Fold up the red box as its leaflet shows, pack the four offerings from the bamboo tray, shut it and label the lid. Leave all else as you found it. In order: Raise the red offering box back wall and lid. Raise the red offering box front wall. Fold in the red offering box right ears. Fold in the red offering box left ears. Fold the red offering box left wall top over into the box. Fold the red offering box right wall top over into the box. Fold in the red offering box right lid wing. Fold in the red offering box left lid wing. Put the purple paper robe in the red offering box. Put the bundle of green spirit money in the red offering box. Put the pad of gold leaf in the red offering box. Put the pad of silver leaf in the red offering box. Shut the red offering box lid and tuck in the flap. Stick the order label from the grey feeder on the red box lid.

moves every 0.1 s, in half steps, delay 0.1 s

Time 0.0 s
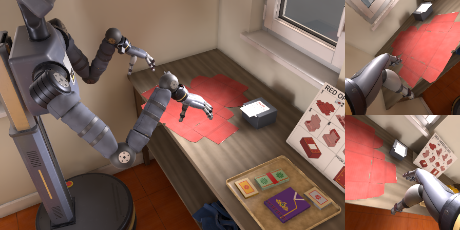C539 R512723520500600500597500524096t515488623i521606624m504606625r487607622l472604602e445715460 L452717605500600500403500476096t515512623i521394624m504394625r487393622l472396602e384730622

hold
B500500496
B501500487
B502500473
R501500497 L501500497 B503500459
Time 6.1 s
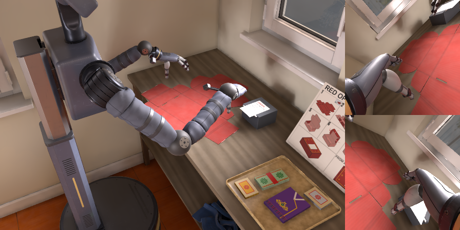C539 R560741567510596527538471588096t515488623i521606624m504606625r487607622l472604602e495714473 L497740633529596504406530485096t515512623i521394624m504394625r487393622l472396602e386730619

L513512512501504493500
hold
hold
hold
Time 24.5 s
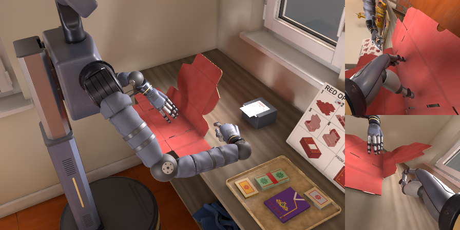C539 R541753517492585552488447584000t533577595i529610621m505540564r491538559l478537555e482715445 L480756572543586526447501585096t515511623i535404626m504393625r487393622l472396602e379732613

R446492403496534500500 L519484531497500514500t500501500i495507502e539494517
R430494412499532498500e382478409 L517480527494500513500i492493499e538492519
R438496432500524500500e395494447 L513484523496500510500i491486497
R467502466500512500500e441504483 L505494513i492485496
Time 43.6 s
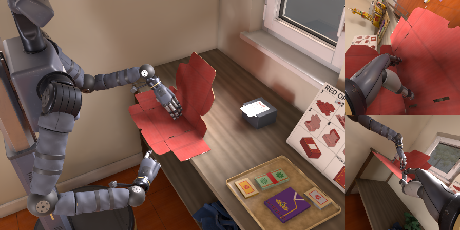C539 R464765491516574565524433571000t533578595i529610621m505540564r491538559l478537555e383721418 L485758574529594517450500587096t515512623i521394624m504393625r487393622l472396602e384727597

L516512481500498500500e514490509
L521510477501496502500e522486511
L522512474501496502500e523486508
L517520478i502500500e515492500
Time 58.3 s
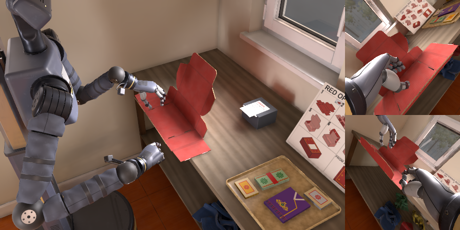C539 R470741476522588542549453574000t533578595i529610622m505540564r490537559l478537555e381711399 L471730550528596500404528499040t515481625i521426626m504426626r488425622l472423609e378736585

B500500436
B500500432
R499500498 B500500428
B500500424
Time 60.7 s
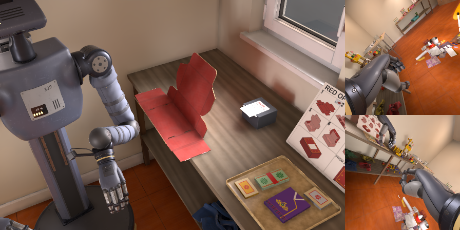C539 R366741397546588492585453476000t533578595i529610622m505540564r490537559l478537555e266711458 L438730419508596473469528591040t515481625i521426626m504426626r488425622l472423609e442736518

L503500501 B500500486
R502500499 B500500493
B505500499
B518500501
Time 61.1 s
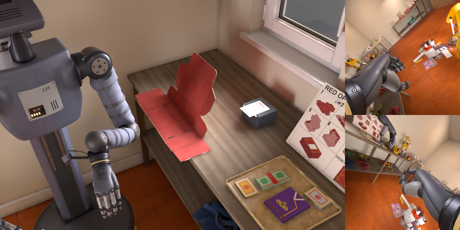C539 R361741397546588490584453472000t533578595i529610622m505540564r490537559l478537555e263711463 L434730415507596473473528592040t515481625i521426626m504426626r488425622l472423609e443736515

B533500501
B546500501
B553500501
B556500501
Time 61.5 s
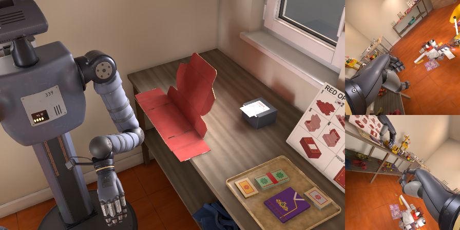C539 R368741387546588490584453473000t533578595i529610622m505540564r490537559l478537555e270711452 L440729405507596472473528592040t515481625i521426626m504426626r488425622l472423609e449736504

B553500500
R499498503 L499498503 B545500500
B532500500
B517500500
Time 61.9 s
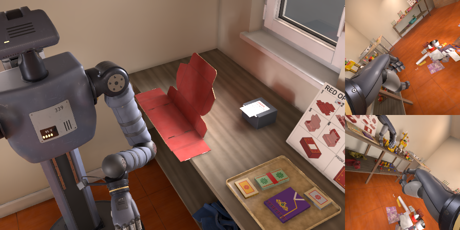C539 R381741367546588491584453472000t533578595i529610622m505540564r490537559l478537555e283711433 L453730386507596473473528592040t515481625i521426626m504426626r488425622l472423609e462736485

B505500502
B499500507
B498500515
B499500523
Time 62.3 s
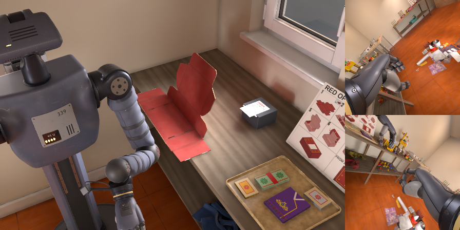C539 R384741364546588491584453473000t533578595i529610622m505540564r490537559l478537555e285711428 L456729383508596473472528592040t515481625i521426626m504426626r488425622l472423609e464736482

L504502499 B499500530
R502500499 B499500536
B499500542
R501500502 L499498503500498500500 B498500549
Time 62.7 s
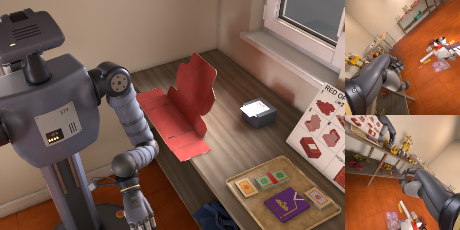C539 R393741364547588495586453481000t533578595i529610622m505540564r490537559l478537555e289711420 L463730390510596474465528589040t515481625i521426626m504426626r488425622l472423609e463736490

B498500555
B498500560
B498500565
L503500501 B497500569
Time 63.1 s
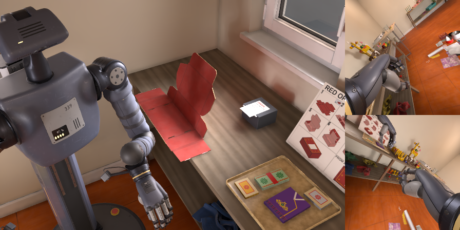C539 R410741368547588502588453495000t533578595i529610622m505540564r490537559l478537555e299711406 L475729404514596476450528582040t515481625i521426626m504426626r488425622l472423609e458736502

R501498502 B497500573
B497500577
B498500580
R502500499 B498500582
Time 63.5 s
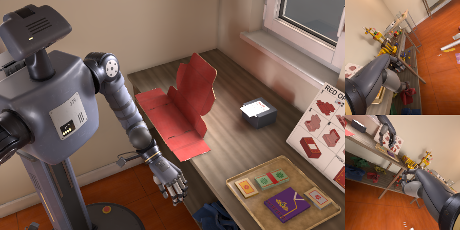C539 R432741377545588513587453514000t533578595i529610622m505540564r490537559l478537555e315711390 L488729427519596479433528569040t515481625i521426626m504426626r488425622l472423609e450736519

B497500583
B497500584
B497500585
L498500501 B497500584
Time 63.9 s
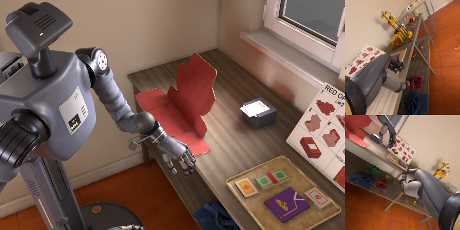C539 R455741392541588523581453535000t533578595i529610622m505540564r490537559l478537555e338711376 L496729455523596485418528550040t515481625i521426626m504426626r488425622l472423609e436736534

B497500583
B497500581
B497500579
B497500576
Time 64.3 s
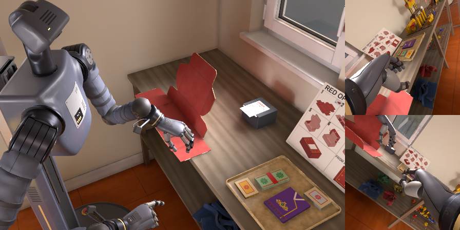C539 R472741413534588533570453554000t533578595i529610622m505540564r490537559l478537555e363711368 L497730484527596491408528528040t515481625i521426626m504426626r488425622l472423609e419736546

L500500500 B498500573
B498500569
B498500564
B497500558
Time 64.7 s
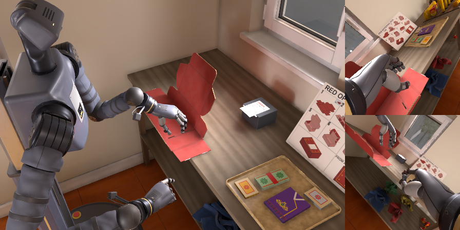C539 R483741435526588539556453568000t533578595i529610622m505540564r490537559l478537555e387711367 L491730509528596497404528507040t515481625i521426626m504426626r488425622l472423609e401736553

R497500499 B498500552
B498500547
B499500541
L502500499 B499500534
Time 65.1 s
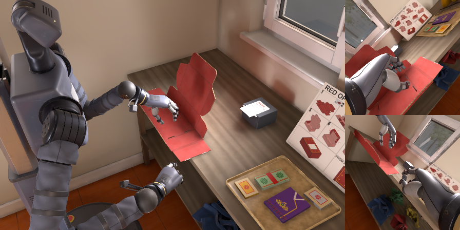C539 R487741452519588543544453577000t533578595i529610622m505540564r490537559l478537555e403711369 L483730527528596502404528492040t515481625i521426626m504426626r488425622l472423609e388736555

B499500526
R499500498 B499500519
L499500498 B499500513
L501500497
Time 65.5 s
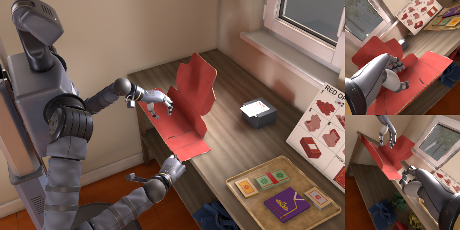C539 R488741461515588544537453580000t533578595i529610622m505540564r490537559l478537555e412711371 L479730535528596504405528484040t515481625i521426626m504426626r488425622l472423609e381736555

hold
hold
hold
hold
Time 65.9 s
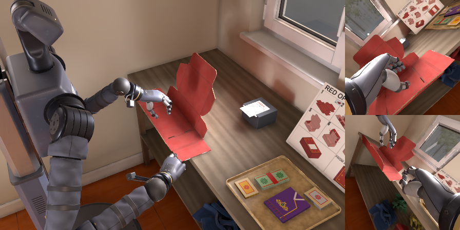C539 R488741462515588545537453580000t533578595i529610622m505540564r490537559l478537555e413711372 L478730536528596504406528483040t515481625i521426626m504426626r488425622l472423609e380736555

L457508537500488496500t500496500i500504500m500504500r500504500l500503500
L416516575503476492500t500494500i500506500m500505500r500505500l500504500
L396520589504472490500m500505500r500505500l500504500
L401522587504474490500t500497499i500502499m500501499r500504500l500505500
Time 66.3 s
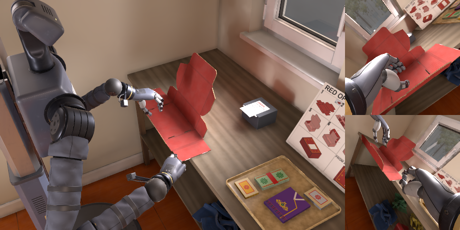C539 R488741462515588545537453580000t533578595i529610622m505540564r490537559l478537555e413711372 L467732546531595509409532473032t515477625i521430626m504430626r488429622l472426609e368736557

L426534573503478492500t501490498i500505499m500503499
L456546556502484495500t500497500i500502500m500501500
L486552536504490499500t500491498i500505499m500503499
L510554520t499504501i500498501m500499501e488496498
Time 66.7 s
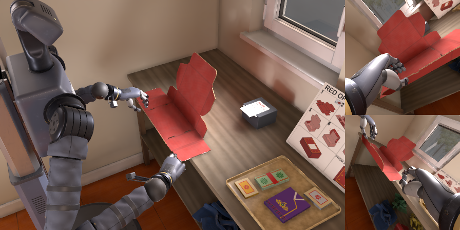C539 R488741462515588545537453580000t533578595i529610622m505540564r490537559l478537555e413711372 L453740561534593515416537461022t516470624i521434625m504432625r488432622l472430609e342730559

L519552510m500500501e504502499
L516546509500500500500t500501502i500501501m500503501r500504500l500504500
L510526503t500497501i500505500m500505500r500505500l500505500
Lt500495500i500506500m500506500r500505500l500505500
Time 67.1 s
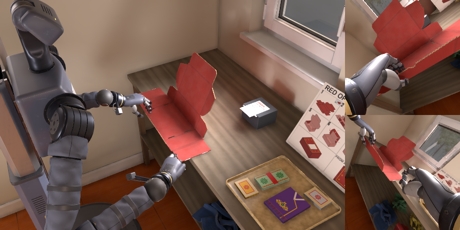C539 R488741462515588545537453580000t533578595i529610622m505540564r490537559l478537555e413711372 L456750563534593516416537460023t515472625i521434626m504434626r488434622l472432609e341730558

Lt500494500i500506500m500506500r500505500l500506500
Lt500494500i500506500m500506500r500505500l500506500
L500500500t500495500i500506500m500506500r500505500l500506500
Lt500494500i500507500m500506500r500505500l500506500
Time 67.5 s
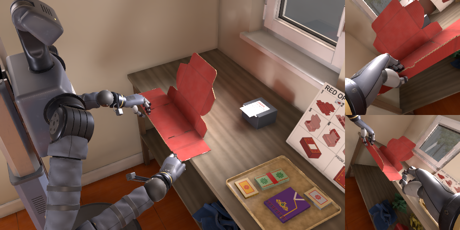C539 R488741462515588545537453580000t533578595i529610622m505540564r490537559l478537555e413711372 L456750563534593516416538460008t515465625i521442626m504441626r488440622l472439609e341730558

Lt500494500i500507500m500506500r500505500l500506500
Lt500494499m500506499r500505500l500505500
Lt500494498i500504498m500502499r500508500l501506500
Lt502484493i499508496m500503497
